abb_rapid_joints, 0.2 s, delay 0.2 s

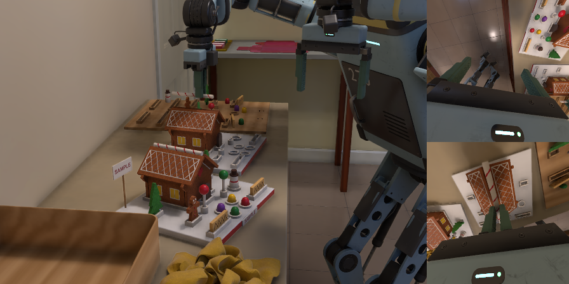R joints 137 29 -112 91 -70 81 96, 534 -155 169, 0 -1 -100, -64 -76 1, 10. L joints 148 58 -100 118 -66 98 -80, 401 272 265, 0 0 -100, 64 -77 0, 110. Torso joints 433. Base. Camera 920 1105 501, -30 -89 -34, -95 32 -1
T_ROB_R: MoveAbsJ [137.0,29.2,-112.0,90.6,-69.8,80.7,95.9], vmax, fine, tool0;
T_ROB_R: g_MoveTo 9.6;
T_ROB_L: MoveAbsJ [147.6,58.2,-100.1,117.7,-65.6,98.3,-80.4], vmax, fine, tool0;
T_ROB_L: g_MoveTo 110.0;
Set_torso [433.4];
Set_base [0.0,0.0,0.0];

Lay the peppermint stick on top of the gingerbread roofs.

T_ROB_R: MoveAbsJ [135.0,27.9,-112.2,91.3,-71.4,78.7,96.0], vmax, fine, tool0;
T_ROB_R: g_MoveTo 9.0;
T_ROB_L: MoveAbsJ [147.6,58.2,-100.1,117.8,-65.6,98.3,-80.5], vmax, fine, tool0;
